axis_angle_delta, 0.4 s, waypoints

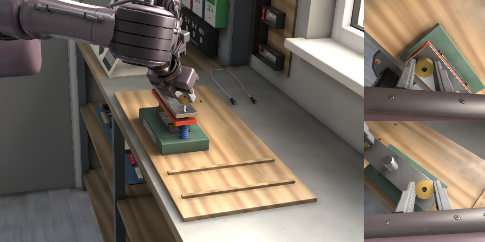R 481 -44 162, 49 47 -73, 69 -72 -1, 29. L 481 148 141, 0 0 -100, 71 -71 0, 29. Base. Camera 60 -1318 698, 28 87 -41, 95 -30 3

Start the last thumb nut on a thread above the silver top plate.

right position: 0.0 0.0 -0.4; gripper: 0.0
left position: 0.0 -0.1 -0.1; rotation: -0.88 -0.18 0.43 0.1; gripper: 0.0
base: 0.0 0.0 0.0
